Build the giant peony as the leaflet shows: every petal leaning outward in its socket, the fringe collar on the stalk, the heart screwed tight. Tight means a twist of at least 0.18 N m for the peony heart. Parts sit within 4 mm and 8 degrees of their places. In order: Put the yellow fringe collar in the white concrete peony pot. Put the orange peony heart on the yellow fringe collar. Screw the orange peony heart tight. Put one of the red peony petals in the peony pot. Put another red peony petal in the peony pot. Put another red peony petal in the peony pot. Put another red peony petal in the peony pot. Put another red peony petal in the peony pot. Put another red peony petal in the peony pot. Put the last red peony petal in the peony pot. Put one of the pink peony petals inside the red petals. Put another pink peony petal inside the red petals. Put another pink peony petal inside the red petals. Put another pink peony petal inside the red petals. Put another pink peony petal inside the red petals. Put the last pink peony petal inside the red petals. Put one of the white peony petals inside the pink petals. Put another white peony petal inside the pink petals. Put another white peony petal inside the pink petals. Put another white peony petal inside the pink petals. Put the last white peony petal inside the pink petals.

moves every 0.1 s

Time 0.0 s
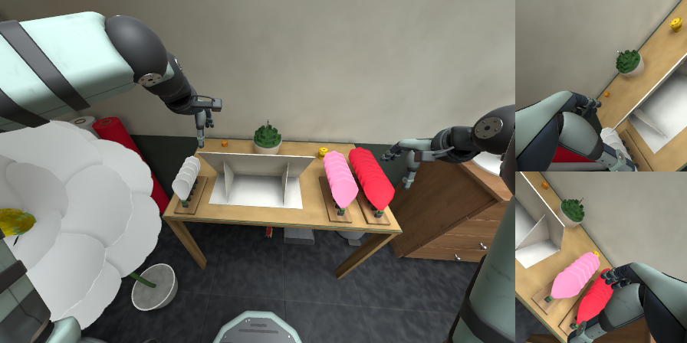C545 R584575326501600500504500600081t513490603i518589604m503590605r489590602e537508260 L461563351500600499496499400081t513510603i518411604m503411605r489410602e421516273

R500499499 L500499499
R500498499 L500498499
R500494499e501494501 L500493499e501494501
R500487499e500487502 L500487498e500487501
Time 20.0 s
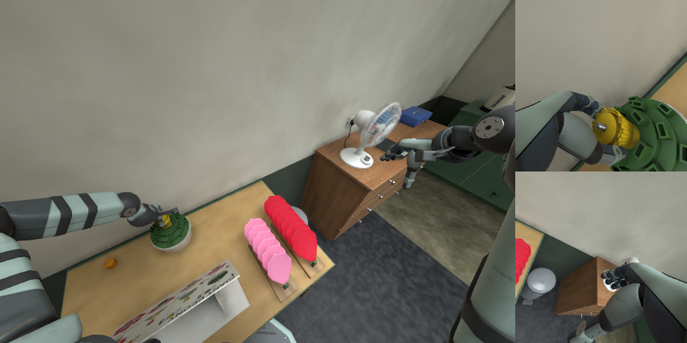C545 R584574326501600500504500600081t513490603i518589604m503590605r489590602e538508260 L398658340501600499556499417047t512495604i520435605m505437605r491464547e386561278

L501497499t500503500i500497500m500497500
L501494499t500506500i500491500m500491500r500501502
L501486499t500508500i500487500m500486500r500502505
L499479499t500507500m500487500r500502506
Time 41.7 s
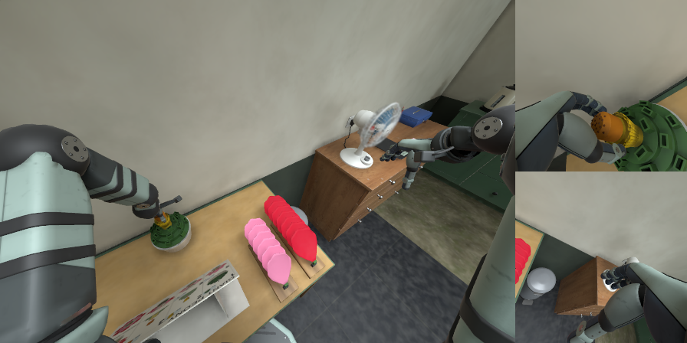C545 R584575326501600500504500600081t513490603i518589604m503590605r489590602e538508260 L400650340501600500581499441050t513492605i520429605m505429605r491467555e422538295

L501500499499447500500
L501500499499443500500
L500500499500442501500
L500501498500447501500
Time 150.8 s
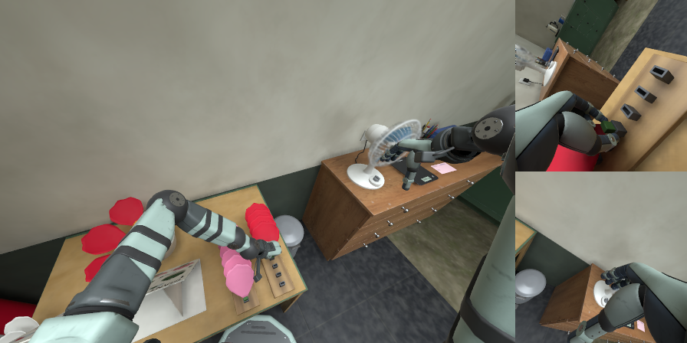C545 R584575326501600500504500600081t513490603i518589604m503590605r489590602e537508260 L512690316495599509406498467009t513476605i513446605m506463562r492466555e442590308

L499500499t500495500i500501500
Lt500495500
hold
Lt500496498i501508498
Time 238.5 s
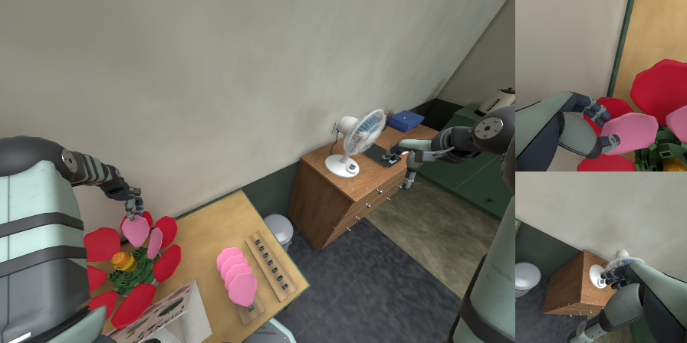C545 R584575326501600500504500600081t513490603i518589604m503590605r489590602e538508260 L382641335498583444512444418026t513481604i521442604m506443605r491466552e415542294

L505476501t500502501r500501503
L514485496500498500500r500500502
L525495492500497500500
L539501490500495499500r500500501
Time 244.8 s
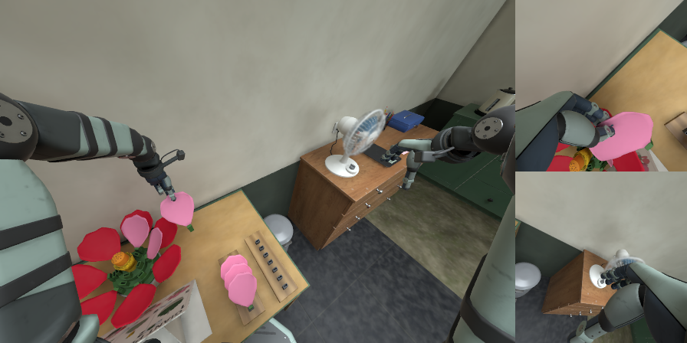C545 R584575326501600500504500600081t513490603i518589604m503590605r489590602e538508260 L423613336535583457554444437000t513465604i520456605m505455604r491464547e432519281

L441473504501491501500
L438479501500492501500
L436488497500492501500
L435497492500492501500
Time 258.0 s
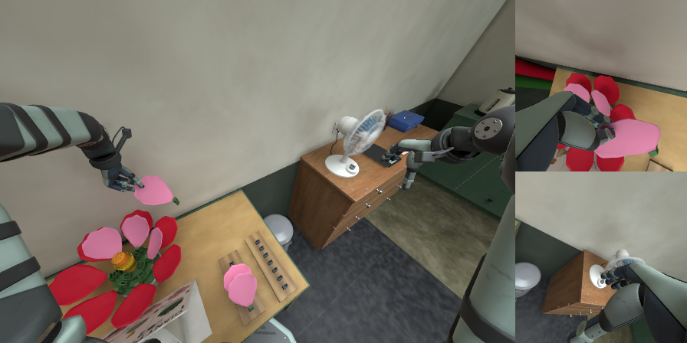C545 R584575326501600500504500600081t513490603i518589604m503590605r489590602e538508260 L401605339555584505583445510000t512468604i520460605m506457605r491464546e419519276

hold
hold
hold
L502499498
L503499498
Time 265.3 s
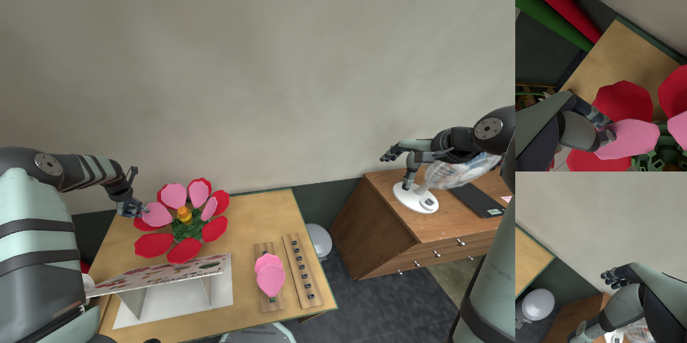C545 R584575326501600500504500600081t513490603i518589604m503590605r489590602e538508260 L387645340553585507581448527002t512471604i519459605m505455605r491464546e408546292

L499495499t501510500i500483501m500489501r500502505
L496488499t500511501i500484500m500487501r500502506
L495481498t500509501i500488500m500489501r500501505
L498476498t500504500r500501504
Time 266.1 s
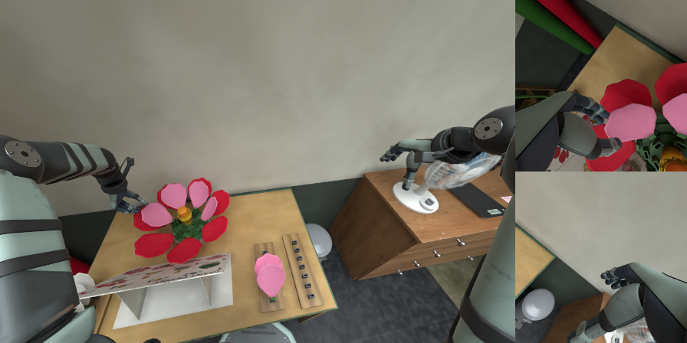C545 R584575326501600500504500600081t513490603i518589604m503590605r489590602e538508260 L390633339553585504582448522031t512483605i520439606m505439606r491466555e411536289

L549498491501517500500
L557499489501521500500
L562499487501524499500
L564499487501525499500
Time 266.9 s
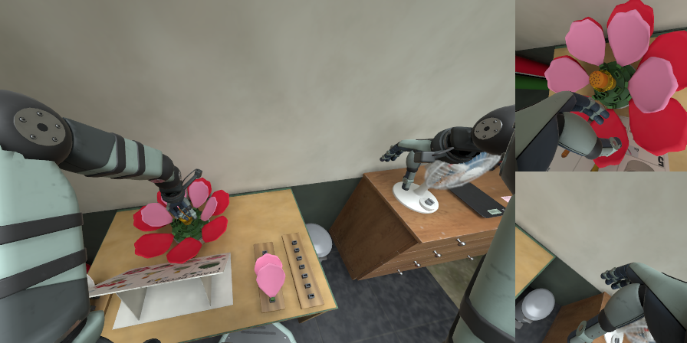C545 R584575326501600500504500600081t513490603i518589604m503590605r489590602e538508260 L441633328545584470576447463031t512483605i520439606m505439606r491466555e434524288

L563505488500526498500
L563510487500526498500
L561514486500524498500
L560519487500526498500
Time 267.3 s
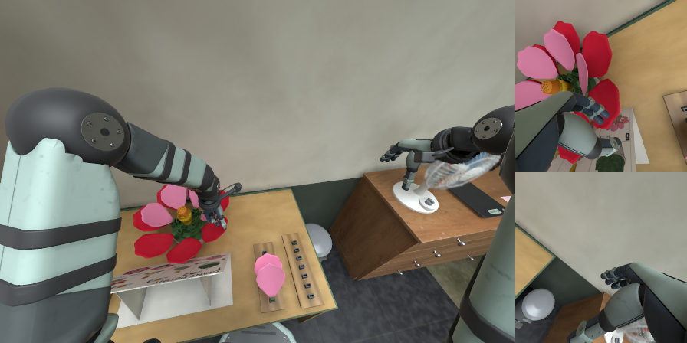C545 R584575326501600500504500600081t513490603i518589604m503590605r489590602e537508260 L465637323533584457559446440031t512483605i520439606m505439606r491466555e450526290

L558523488501527498500
L555526488500525498500
L552527488500523498500e528530513
L546526489500519499500e515533516
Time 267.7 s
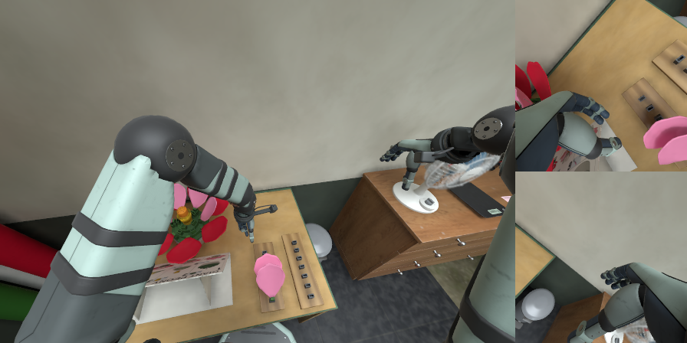C545 R584575326501600500504500600081t513490603i518589604m503590605r489590602e537508260 L493649318513583446526445421031t512483605i520439606m505439606r491466555e466536294

L537522491501514499500e509533515
L525516494501509499500e506526511
L516510496500506499500e504518507
L508505497e502511504
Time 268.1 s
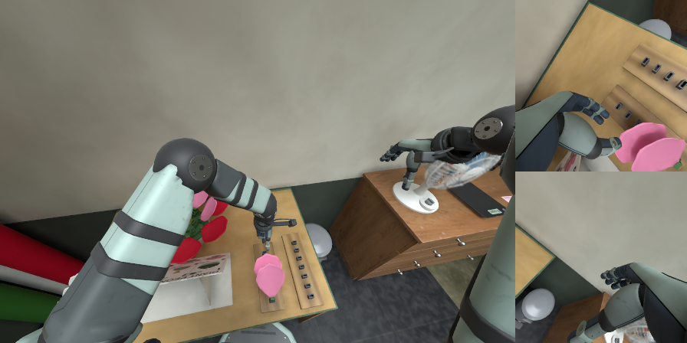C545 R584575326501600500504500600081t513490603i518589604m503590605r489590602e537508260 L505657315505583445512444418031t512483605i520439606m505439606r491466555e469547299

hold
hold
hold
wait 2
L497500499
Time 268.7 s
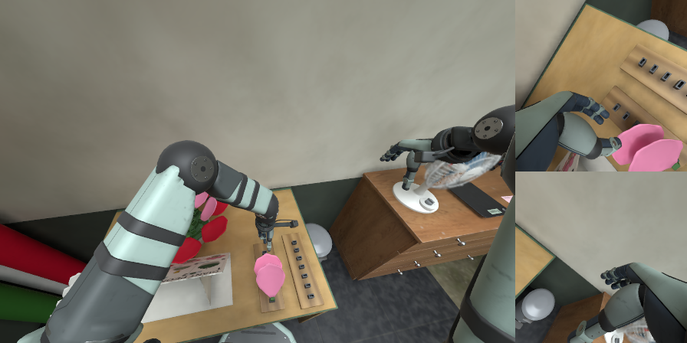C545 R584575326501600500504500600081t513490603i518589604m503590605r489590602e537508260 L506657315505583445512444418031t512483605i520439606m505439606r491466555e469548299

L496500499
hold
L499499499
hold
Lt500498500i500503500m500502500
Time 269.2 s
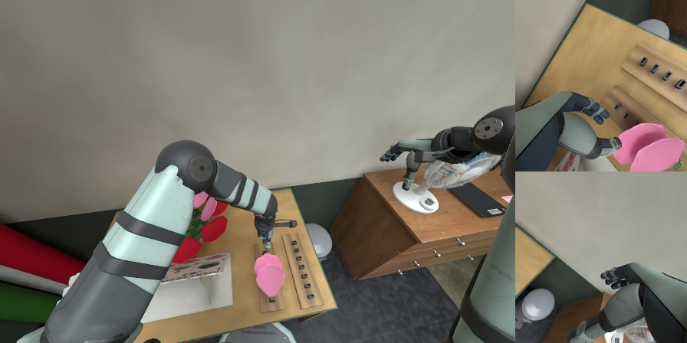C545 R584575326501600500504500600081t513490603i518589604m503590605r489590602e537508260 L505658315505583445512444418031t512483605i520439606m505439606r491466555e469548300

L498503494501500500500t500494500i500506500m500505500
L498508489501500499500i500506500m500505500
L499513485t500494500i500507500m500506500e497512506
L499516484501500499500t500495500i500507500m500506500e496517508
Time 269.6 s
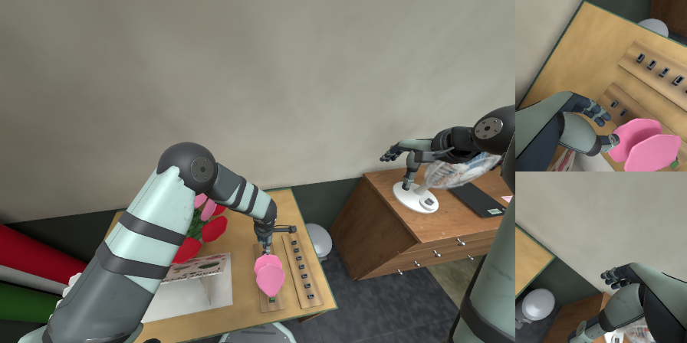C545 R584575326501600500504500600081t513490603i518589604m503590605r489590602e537508260 L505661311505583445511445417020t513477605i520446606m505444606r491466555e468550301

L499515487t500495500i500507500m500506500e499516506
L500512490t500495500i500507500m500506500
L500507493t500495500i500507500m500506500
Lt500495499i500507499m500506499
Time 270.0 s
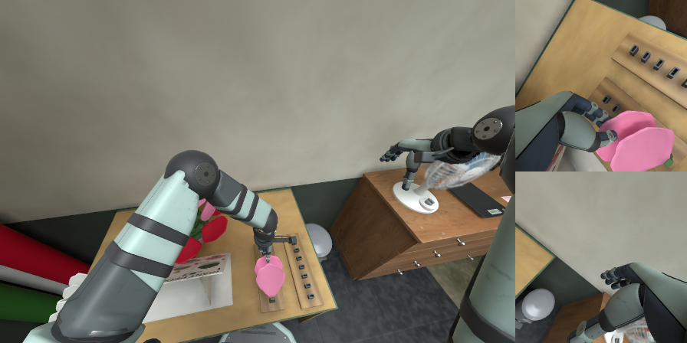C545 R584575326501600500504500600081t513490603i518589604m503590605r489590602e537508260 L505667307506584446511445417006t513471605i520454606m505451606r491466555e468555302

Lt500494500i500505499m500506500
Lt500495500m500505500
Lt500498499i500503499m500500499
Lt501494497i499506498m500501498r500500499
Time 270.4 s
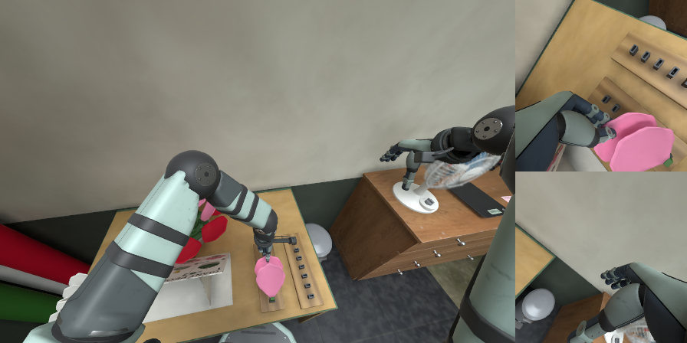C545 R584575326501600500504500600081t513490603i518589604m503590605r489590602e537508260 L505667307506584446511446417000t513468605i520457606m505456606r491466555e468555302

Lt501490495i498507497m500503497r500500497
Lt501489496
Li497507497m500504498
Lr500500498
Lr500500498
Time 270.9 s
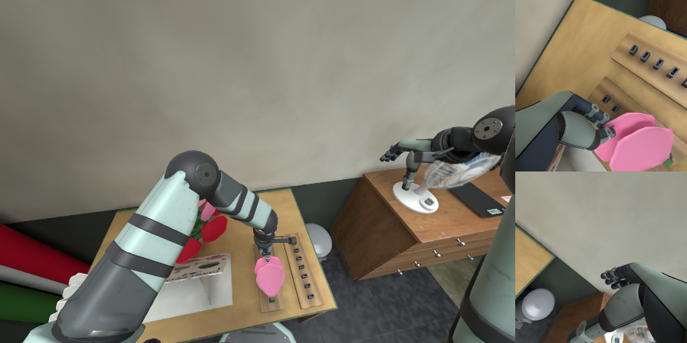C545 R584575326501600500504500600081t513490603i518589604m503590605r489590602e537508260 L505667307506584446511446417000t513467604i520458605m506457604r492466552e468555302

L499494500r500500498
L499487500
L499484499m499503499r500500498
L499484499
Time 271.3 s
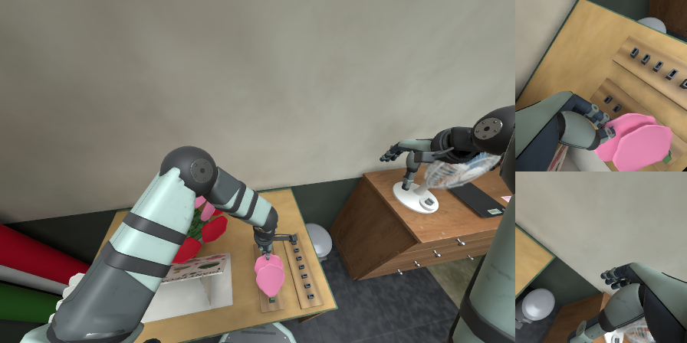C545 R584575326501600500504500600081t513490603i518589604m503590605r489590602e537508260 L505663307506584446511446417000t513468604i519458605m506457604r492466550e467551301

L499489499
L499495499m500504498r500499498
hold
hold
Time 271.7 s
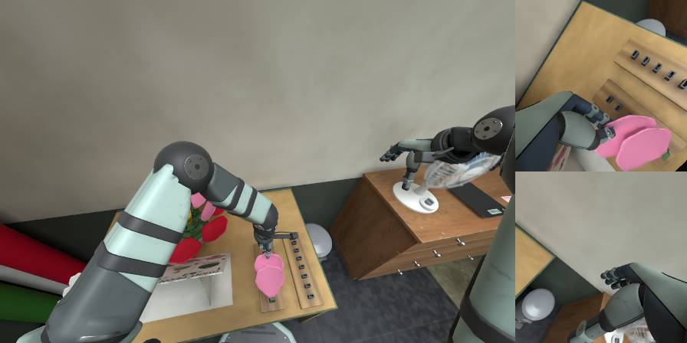C545 R584575326501600500504500600081t513490603i518589604m503590605r489590602e537508260 L505660307506584446511446417000t512468604i519458605m506456604r492465548e467549301

hold
Li499506498r500499499
hold
L500500498
hold
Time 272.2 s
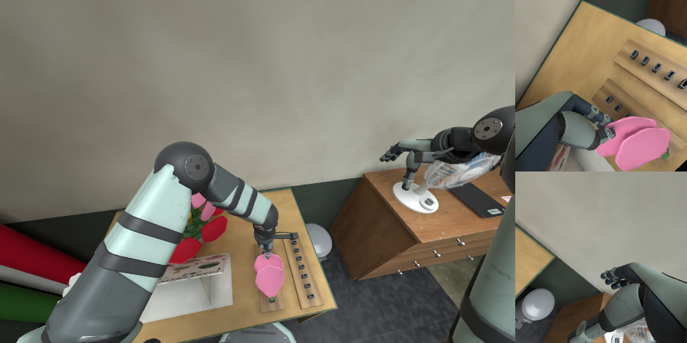C545 R584575326501600500504500600081t513490603i518589604m503590605r489590602e537508260 L505660307506584446511446417000t512468604i520459605m506456604r491464547e467549301

hold
L497494508
L496488517
L495481523
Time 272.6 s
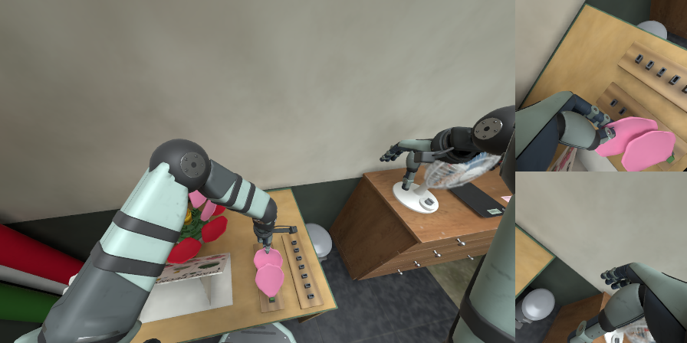C545 R584575326501600500504500600081t513490603i518589604m503590605r489590602e537508260 L505657312506584446511445417000t512468604i520459605m506456604r491464547e466548301

L494475527
L494468529
L493462529500501500500
L492461524500509501500t503489496
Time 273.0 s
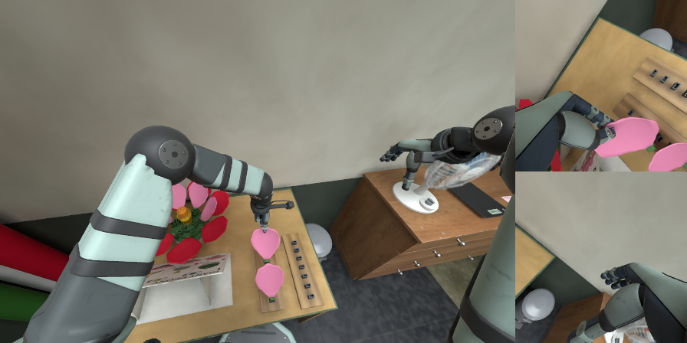C545 R584575326501600500504500600081t513490603i518589604m503590605r489590602e537508260 L502642325505584446509445417000t512468604i520459605m506456604r491464546e462541298

L490462518500520500500
L487461514500528500500
L486461511501533500500
L485464509501535500500
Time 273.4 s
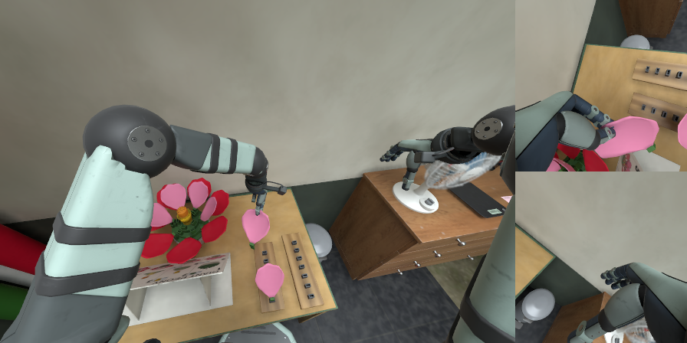C545 R584575326501600500504500600081t513490603i518589604m503590605r489590602e537508260 L497627330484584448478446419000t513468604i520459605m506456604r491464546e459531292

L485468507500536500500
L486473505500536500500
L485475504500536500500
L478473504500536500500
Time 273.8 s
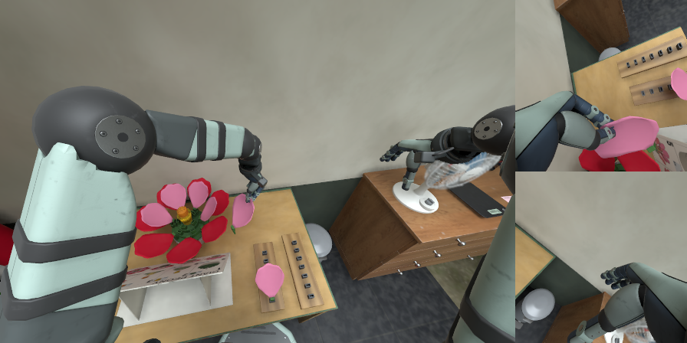C545 R584575326501600500504500600081t513490603i518589604m503590605r489590602e537508260 L489612334457584467435446447000t513468604i520459605m506456604r491464546e458524287

L469472502500535500500
L462481497500535499500
L459492492500536499500
L457503485500536500500
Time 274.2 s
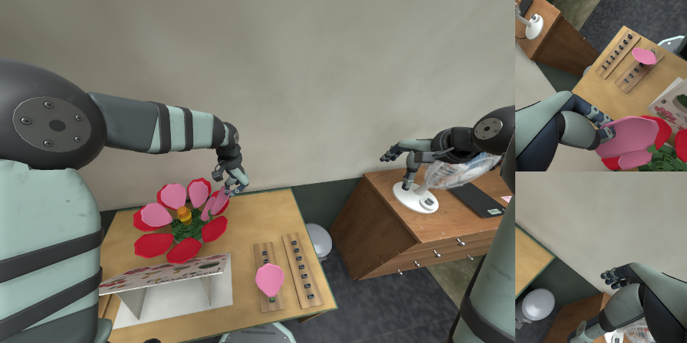C545 R584575326501600500504500600081t513490603i518589604m503590605r489590602e538508260 L472606333447585494416447489000t513468604i520459605m506456604r491464546e451517280

L457511480500535500500
L462514479500536500500e489493491
L468514480500536500500
L470516479500536500500
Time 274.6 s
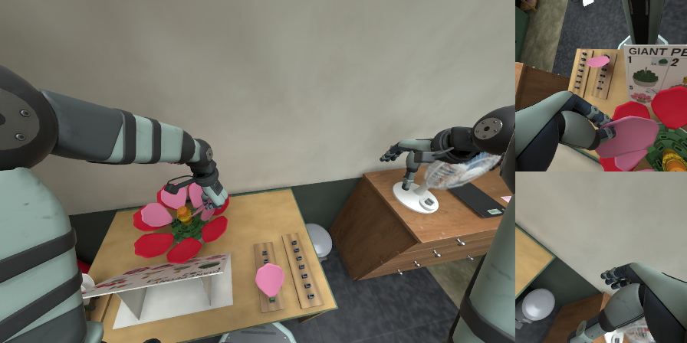C545 R584575326501600500504500600081t513490603i518589604m503590605r489590602e538508260 L456613326452585522422447535000t513468604i520459605m506456604r491464546e447513275

L469519477500535500500i498505498m499505497
L470521478500531500500
L472522480500526500500
L479526486500518500500
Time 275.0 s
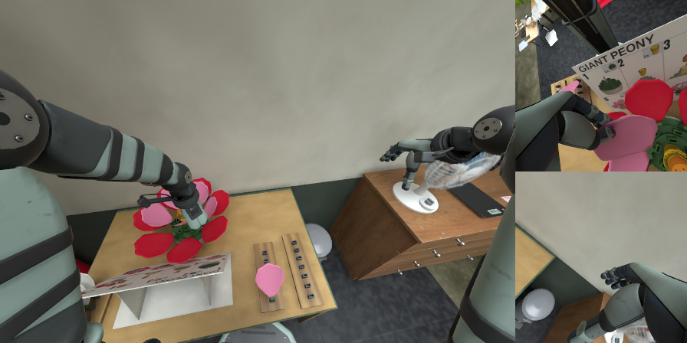C545 R584575327501600500504500600081t513490603i518589604m503590605r489590602e538508260 L444623318466585540444448564000t513468604i520458605m505457604r491464546e446512274

L486529491500510501500
L492527496500505501500
L496522499
L499512500
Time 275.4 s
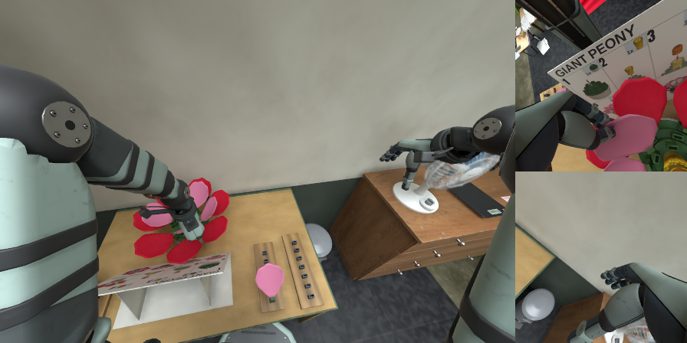C545 R584575327501600500504500600081t513490603i518589604m503590605r489590602e538508260 L441634316469585542449447568000t513468604i520458605m505457604r491464546e446518282

L500503499
hold
hold
hold
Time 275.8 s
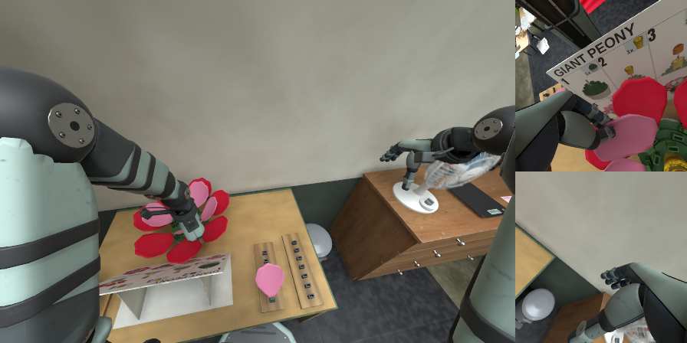C545 R584575326501600500504500600081t513490603i518589604m503590605r489590602e538508260 L441634316469585542449447568000t513468604i520458605m505457604r491464546e446518283

hold
hold
L501499500
hold
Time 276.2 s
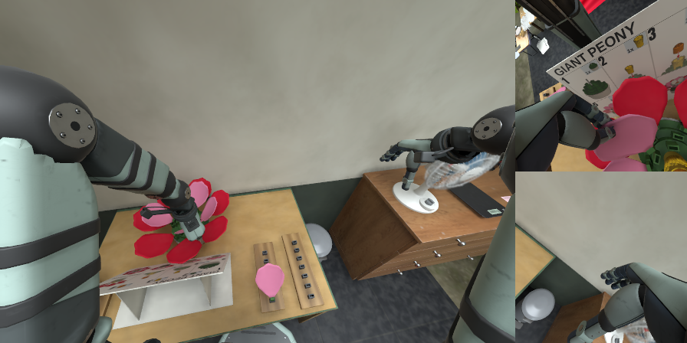C545 R584575326501600500504500600081t513490603i518589604m503590605r489590602e538508260 L442634317468585542449447568000t513468604i520458605m505457604r491464546e446518283

hold
Lm500504499
hold
L499502501501498499500
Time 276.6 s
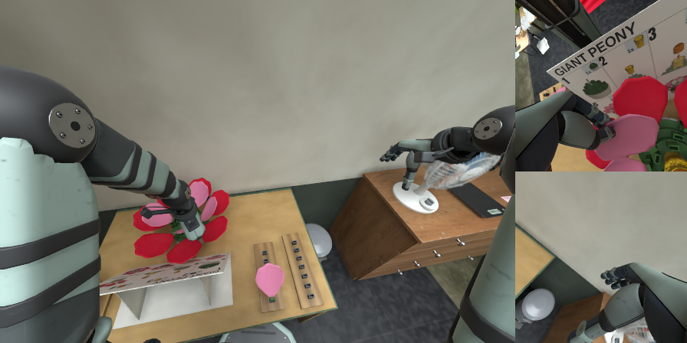C545 R584575326501600500504500600081t513490603i518589604m503590605r489590602e538508260 L442634317468585542448447567000t513468604i520458605m506457605r491464546e446518283

L498505503501495498500
L498507503501494498500
L499508502501495499500
L499506501501497499500
